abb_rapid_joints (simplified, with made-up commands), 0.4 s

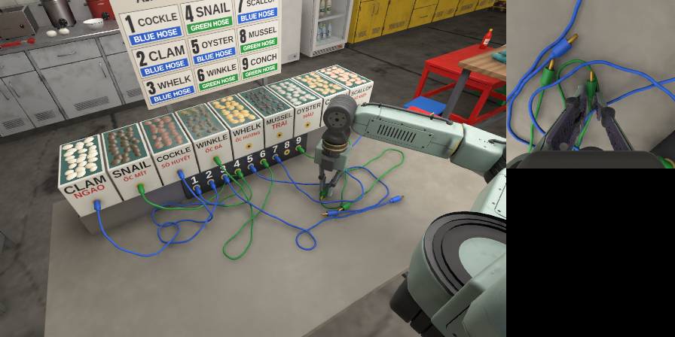R joints 81 88 -85 118 93 -95 -86, 622 -159 22, -2 2 -100, 85 53 0, 14. Torso joints 621. Base. Camera 213 266 608, 68 -31 -67, -47 -88 -6
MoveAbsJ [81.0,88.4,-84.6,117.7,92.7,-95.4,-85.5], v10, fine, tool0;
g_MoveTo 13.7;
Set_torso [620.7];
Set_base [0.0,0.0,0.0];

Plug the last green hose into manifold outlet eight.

MoveAbsJ [80.7,91.8,-81.0,116.8,97.4,-97.2,-85.5], v100, fine, tool0;
g_MoveTo 0.0;
Set_torso [619.3];
Set_base [-0.1,0.0,0.0];
